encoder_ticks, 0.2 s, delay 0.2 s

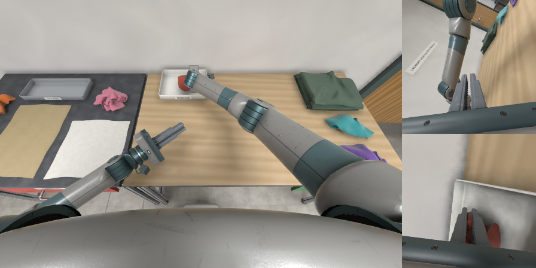R joints 55 -4 -67 45 4 -50 154, 879 38 843, 77 1 -64, -64 -1 -77, 10. L joints -4 45 -39 125 164 0 168, 464 80 967, 63 -78 0, -41 -33 -85, 7. Torso joints 801. Base. Head 0 60. Camera 122 2 1510, 50 0 -87, 0 -100 0
2677,2003,1282,2558,2097,1479,3804,10,2001,2562,1601,3474,3910,2046,3960,7,801,0,0,2048,2049,2729

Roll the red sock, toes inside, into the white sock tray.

2650,2022,1281,2614,2070,1452,3825,3,2001,2562,1601,3475,3910,2046,3960,9,801,0,0,2048,2049,2729
